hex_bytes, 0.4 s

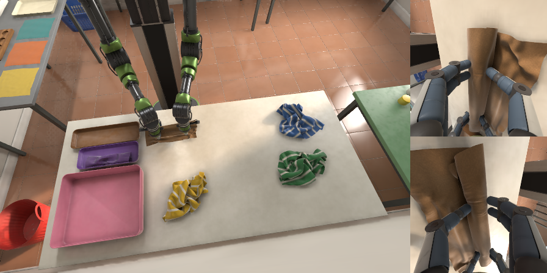R -293 1028 557, -6 87 48, -12 -49 86, 28, tips 0 -22 145, 12 23 147, -12 24 147. L -135 1026 582, -7 87 49, 12 49 -86, 27, tips 0 22 146, 12 -21 147, -12 -22 146. Base. Camera 1057, -1 90 44, 100 1 0

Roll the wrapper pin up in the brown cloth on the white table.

7FA7D57FF6757FB7F5E7D8008347F28007D37EA8007D97F37FA81E8099917FE806EA28007DC7F580081E7F880081B7FA800800800
